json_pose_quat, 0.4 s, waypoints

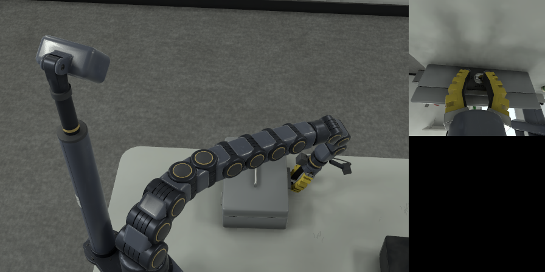R 501 42 41, -35 31 -88, -67 -74 0, 25. Camera -276 -589 1277, 41 54 -73, 78 -62 -3
{"arm": {"position": [0.501, 0.042, 0.041], "rotation": [0.086, -0.905, 0.351, 0.225], "gripper": 0.025}}

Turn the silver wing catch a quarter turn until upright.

{"arm": {"position": [0.501, 0.044, 0.031], "rotation": [0.085, -0.905, 0.351, 0.226], "gripper": 0.022}}
